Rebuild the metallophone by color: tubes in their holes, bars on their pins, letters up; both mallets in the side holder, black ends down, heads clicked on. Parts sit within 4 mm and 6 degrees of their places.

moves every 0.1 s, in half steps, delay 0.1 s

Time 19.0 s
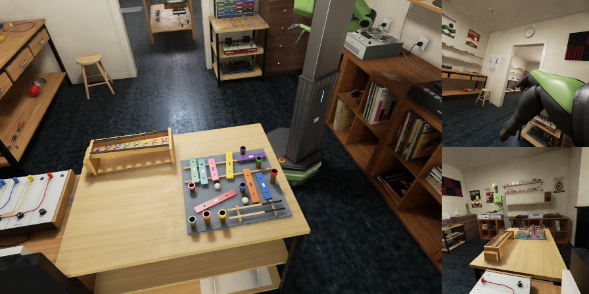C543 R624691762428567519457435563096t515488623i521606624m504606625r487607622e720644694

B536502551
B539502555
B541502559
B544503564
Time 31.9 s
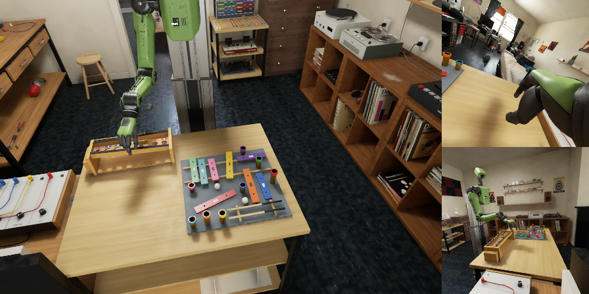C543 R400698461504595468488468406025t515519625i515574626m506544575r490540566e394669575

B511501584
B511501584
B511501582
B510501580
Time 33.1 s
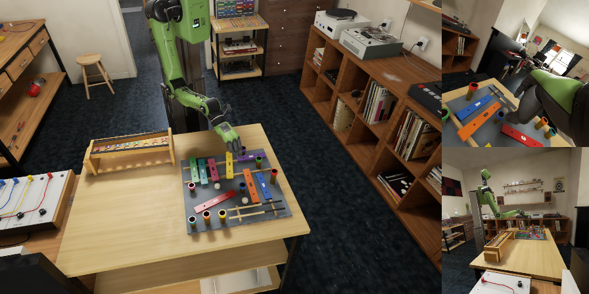C543 R511698456523595477548469418025t515519625i515574626m506544575r490540566e438669542

B505500534
B504500527
B502500520
B501500512
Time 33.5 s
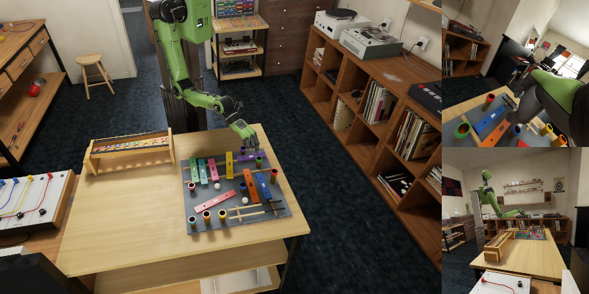C543 R526698461525595479556469423025t515519625i515574626m506544575r490540566e446669540

R497498500
hold
hold
hold
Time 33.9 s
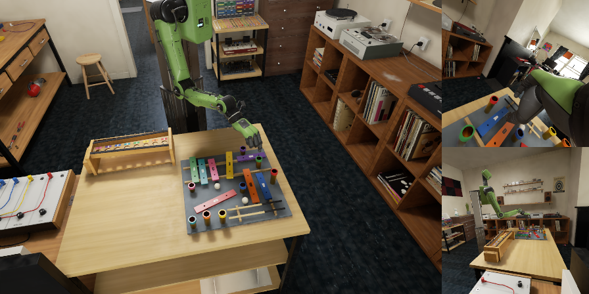C543 R528698462525595480557469424025t515519625i515574626m506544575r490540566e448669539

hold
R500502500
R500512500e500512500
R500528500e500530500
R500542500e500542500
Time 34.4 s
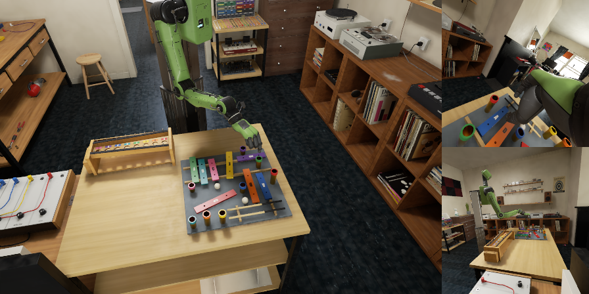C543 R528700462525595480557468424025t515519625i515574626m506544575r490540566e448670539

R500544500e500544500
R500540500e500542500
R500528500e500532500
hold
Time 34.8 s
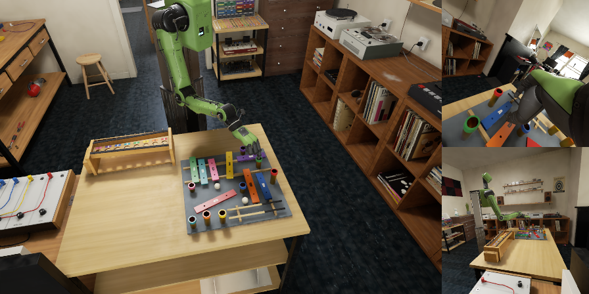C543 R528710462525595480557469424025t515519625i515574626m506544575r490540566e448679539

hold
hold
hold
R521508488504498505500
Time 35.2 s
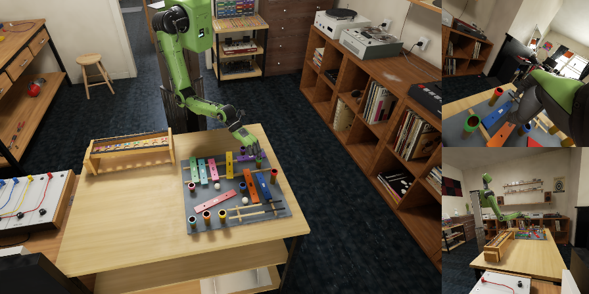C543 R528710462525595480557468424025t515519625i515574626m506544575r490540566e448681539

R542516474509496512500
R558520466512494517500
R560522463513494520500
R558518466512492517500
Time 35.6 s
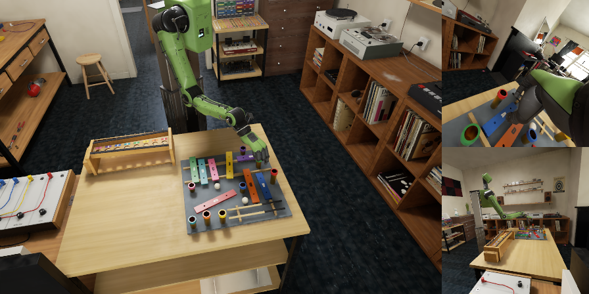C543 R537714457517598487561479424025t515519625i515574626m506544575r490540566e458676533

R550514473512492517500
R543510479511494516500
R535508483510494513500
R524510491509494512500
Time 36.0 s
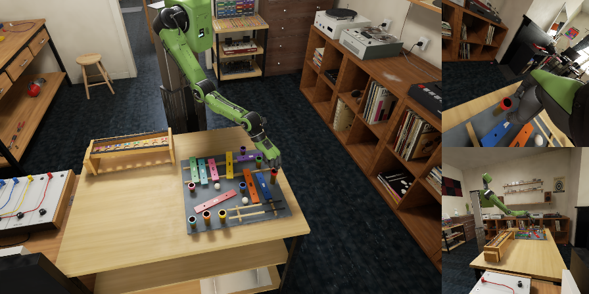C543 R547717451505600496567493426025t515519625i515574626m506544575r490540566e473663522

R515508496507496508500
R507504500504498505500
hold
R500500500
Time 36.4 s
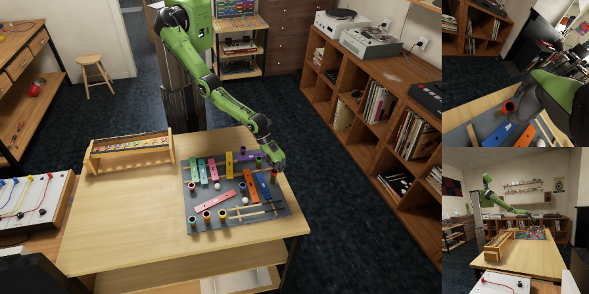C543 R550718451500600500569500428025t515519625i515574626m506544575r490540566e480653516

hold
hold
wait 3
R500500503
hold
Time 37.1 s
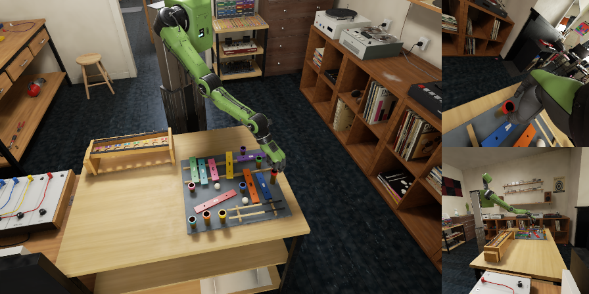C543 R550718451500600500569500428025t515519625i515574626m506544575r490540566e481653516

hold
hold
R501508498
R501516498
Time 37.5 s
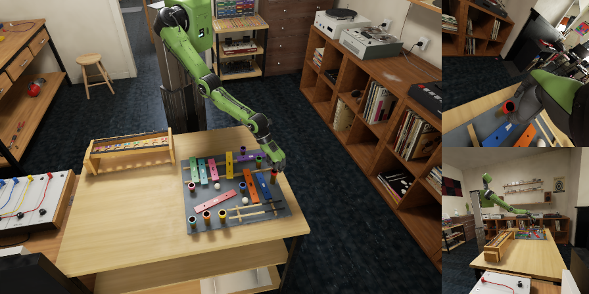C543 R550718451500600500569500428025t515519625i515574626m506544575r490540566e480653516

R501520498
R501518498
R500516500
R500512500
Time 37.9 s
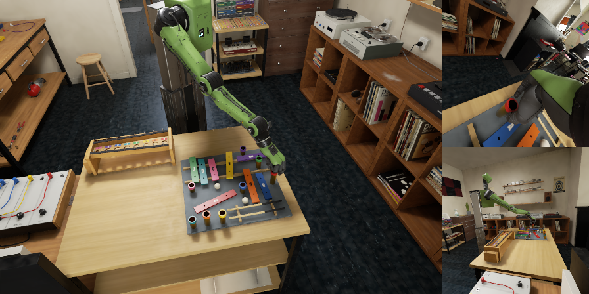C543 R550722451500600500569500428025t515519625i515574626m506544575r490540566e482650515

R500506500
hold
R500500500
hold
Rt500506500i500495500
Rt500507500i500494500
